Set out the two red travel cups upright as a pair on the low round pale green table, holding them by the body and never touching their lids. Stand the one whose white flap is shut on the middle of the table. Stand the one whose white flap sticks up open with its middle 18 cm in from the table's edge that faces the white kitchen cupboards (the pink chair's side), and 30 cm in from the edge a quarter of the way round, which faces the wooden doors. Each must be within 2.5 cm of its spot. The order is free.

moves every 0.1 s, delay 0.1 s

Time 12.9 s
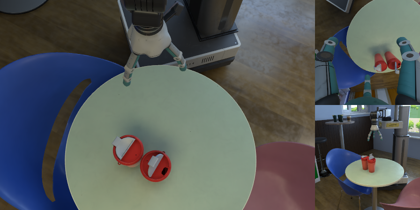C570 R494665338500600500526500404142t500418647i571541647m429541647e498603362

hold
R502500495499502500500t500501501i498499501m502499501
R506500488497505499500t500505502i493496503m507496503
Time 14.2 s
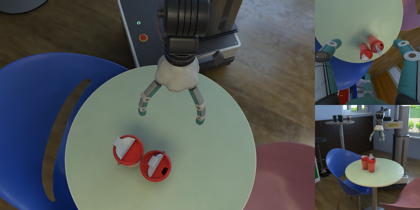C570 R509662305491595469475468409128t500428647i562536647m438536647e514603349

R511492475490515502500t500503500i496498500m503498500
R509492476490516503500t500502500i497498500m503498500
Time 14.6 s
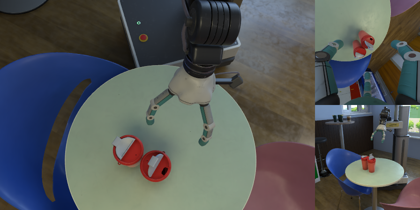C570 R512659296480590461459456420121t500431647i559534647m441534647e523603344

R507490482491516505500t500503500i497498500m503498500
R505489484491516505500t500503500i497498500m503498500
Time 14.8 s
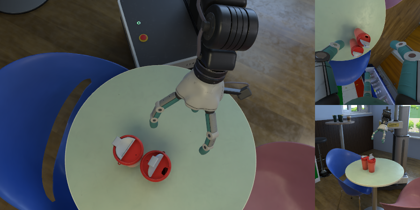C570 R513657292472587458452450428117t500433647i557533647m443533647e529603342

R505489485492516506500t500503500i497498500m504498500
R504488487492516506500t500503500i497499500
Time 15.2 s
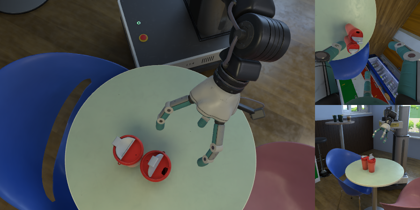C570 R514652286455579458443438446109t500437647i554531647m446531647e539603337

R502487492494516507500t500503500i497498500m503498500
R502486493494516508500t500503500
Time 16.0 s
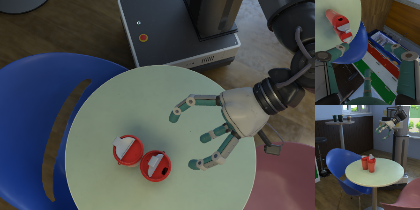C570 R515639282423559475444419482097t500443647i549528647m452528646e557603321

R500489498498510506500m498501500
R500491499499507504500
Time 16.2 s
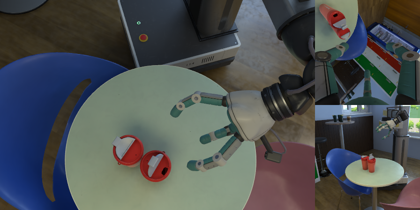C570 R515637282418555481447416488099t500442647i550528647m450528647e559603318

R500494500499504503500
R500497500500502502500
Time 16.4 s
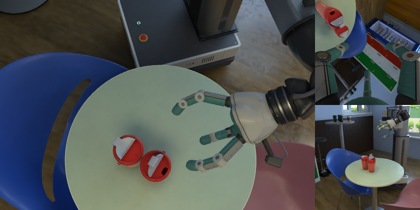C570 R515636282417553483448415490099t500442647i550528647m450529647e560603316

R500499500500501501500
hold
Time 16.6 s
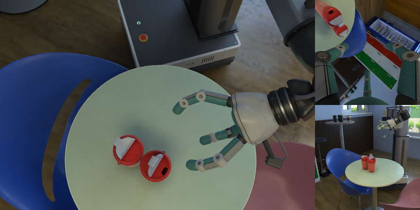C570 R515635282416552484449415491099t500442647i550528647m450529647e561603316

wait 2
R500503500
R500506500e500507499
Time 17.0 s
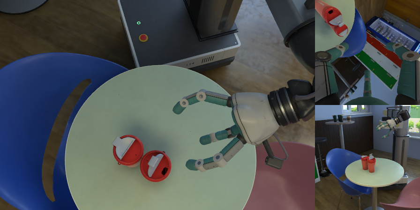C570 R515635282416552484449415491099t500442647i550528647m450529647e561603316

R500511500e500511499
R500514500e500514499
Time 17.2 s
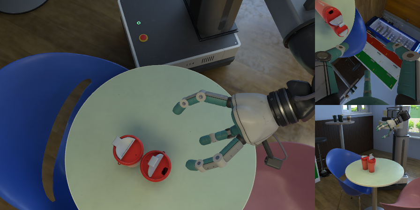C570 R515637282416552484449415491100t500442647i550528647m450529647e561605316

R500518500e500518499
R500522500e499521499
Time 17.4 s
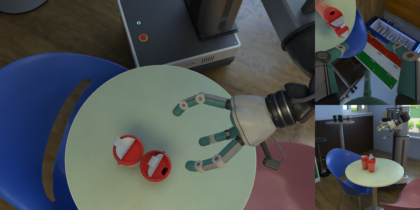C570 R515641282416552484449415490100t500442647i550528647m450529647e561609316

R499526500e499523499
R499529500e498524499
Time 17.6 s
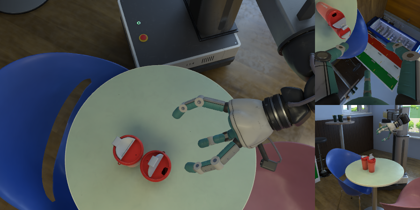C570 R515645282416552484449415490100t500442647i550528647m450529647e561614316

R500530500e498523499
R500528500e499523500
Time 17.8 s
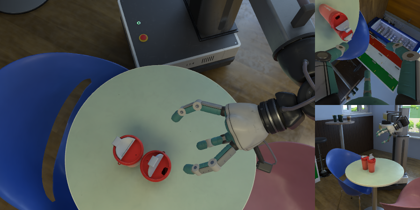C570 R514652282417554484447416490100t500442647i550528647m450529647e560619316

R500526500e500523500
R500526500e500523500
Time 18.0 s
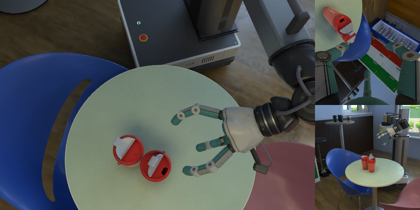C570 R514657282417554484447416490100t500442647i550528647m450529647e560624316

R500526501e500523500
R500526501e500523500
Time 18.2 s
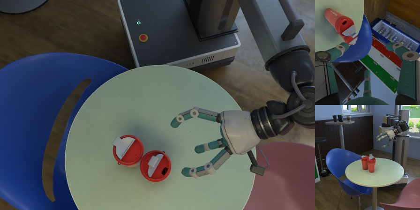C570 R515661282417554484447416490100t500442647i550528647m450529647e560629316

R500526500e500523500
R500527500e500523499
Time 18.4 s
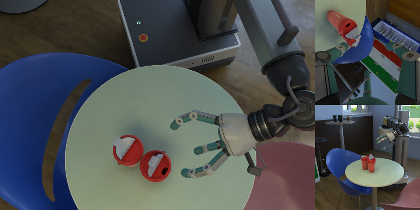C570 R514666282417554484447416490100t500442647i550528647m450529647e560634316

R500527500e500523499
R500527500e499523500
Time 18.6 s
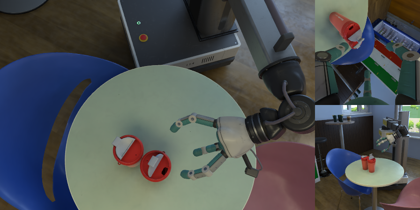C570 R515671282417554484447416490100t500442647i550528647m450529647e560639316

R500526500e500523499
R500527500e500523500
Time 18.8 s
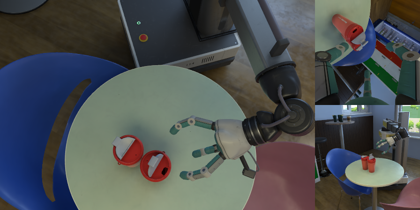C570 R515676282417554484447416490100t500442647i550528647m450529647e560644316

R500526500e500523500
R500526500e500523500
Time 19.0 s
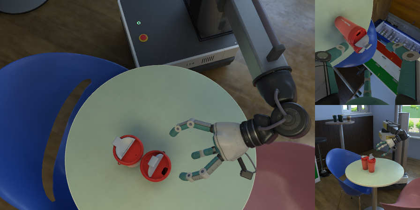C570 R515681282417554484447416490100t500442647i550528647m450529647e560649316

R500526500e500523500
R500526501e500523500
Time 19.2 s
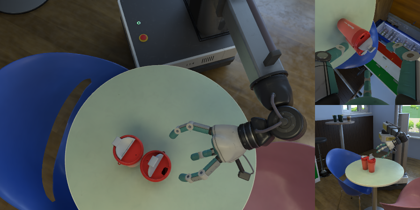C570 R515687282417554484447416490100t500442647i550528647m450529647e560654316

R500527501e499523500
R500527500e499523500
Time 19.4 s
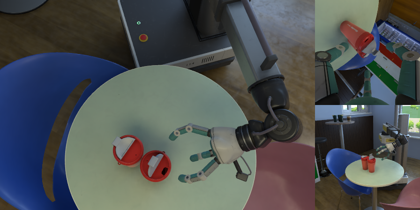C570 R515691282417554484447416490100t500442647i550528647m450529647e560659316

R500527500e499523499
R500526500e500523499
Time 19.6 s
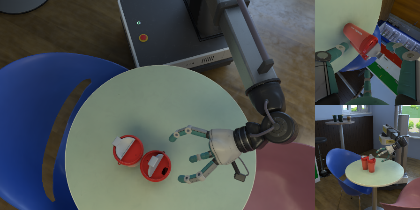C570 R515696282417554484447416490100t500442647i550528647m450529647e560664316

R500526500e500523500
R500526500e500523499
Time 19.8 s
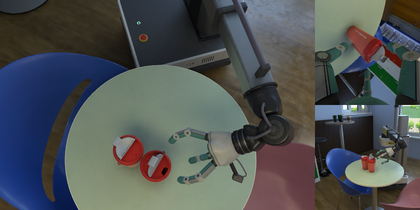C570 R515701282417554484447416490100t500442647i550528647m450529647e560669316

R500526500e499523500
R500525500e500523500
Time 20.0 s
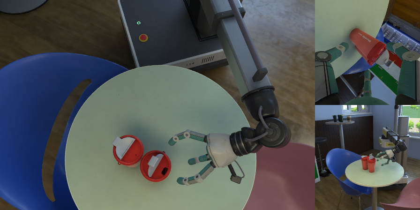C570 R515706282417554484447416490100t500442647i550528647m450529647e560674316

R500522500e501523500
R500518500e502521500
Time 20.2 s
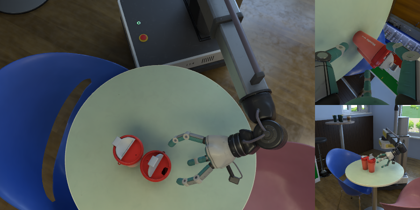C570 R515711282417553484448415490100t500442647i550528647m450529647e560679316

R500513501e501514500
R500507501e500507500
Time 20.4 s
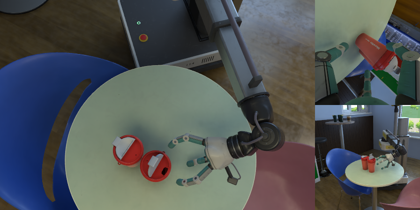C570 R515714281416552484449415490100t500442647i550528647m450529647e561683316

hold
hold
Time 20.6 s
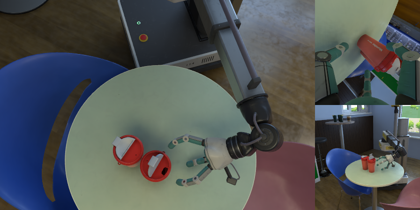C570 R515715282416552484449415490100t500442647i550528647m450529647e561683316

hold
R492502498500500499500
R484505497501500497500
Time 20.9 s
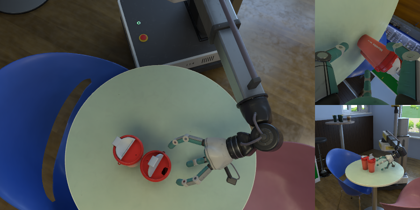C570 R514715282416552484449415490100t500442647i550528647m450529647e560683316

R477506496501500496500
R477506496501500497500t500503500i499500500m502499500
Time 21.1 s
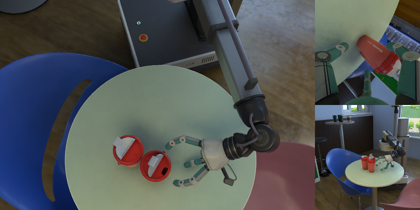C570 R510717281417554485447416490100t500442647i550528647m450529647e555683315

R479503496t500506500i496498500m505497500
R484501497500500499500t500509500i493496500m508496500
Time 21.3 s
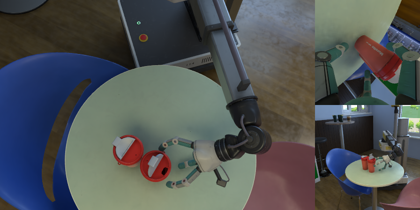C570 R505718280419556485445417489098t500443647i550528647m451528646e551683314

R491500498t500510500i491495500m509495500
R495500499i490494500m510495500
